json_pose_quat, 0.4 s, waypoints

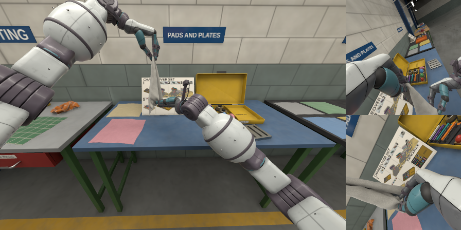R 862 75 1048, 36 92 -15, 84 -39 -38, 9, tips 22 43 153, 30 71 155, 6 75 154. L 906 99 1276, 4 -27 -96, -40 88 -26, 0, tips 20 -52 153, 34 -61 155, 7 -61 155. Base. Camera 257 0 1301, 88 0 -48, 0 -100 0
{"right": {"position": [0.862, 0.075, 1.048], "rotation": [0.469, -0.697, -0.296, -0.455], "gripper": 0.009, "thumb": [0.022, 0.043, 0.153], "index": [0.030, 0.071, 0.155], "middle": [0.006, 0.075, 0.154]}, "left": {"position": [0.906, 0.099, 1.276], "rotation": [0.009, 0.207, -0.968, 0.138], "gripper": 0.000, "thumb": [0.020, -0.052, 0.153], "index": [0.034, -0.061, 0.155], "middle": [0.007, -0.061, 0.155]}, "base": [0.000, 0.000, 0.000]}

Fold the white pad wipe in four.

{"right": {"gripper": 0.000, "thumb": [0.021, 0.051, 0.153], "index": [0.030, 0.061, 0.155], "middle": [0.006, 0.067, 0.155]}, "left": {"thumb": [0.025, -0.079, 0.142], "index": [0.028, -0.043, 0.147], "middle": [0.007, -0.052, 0.150]}}
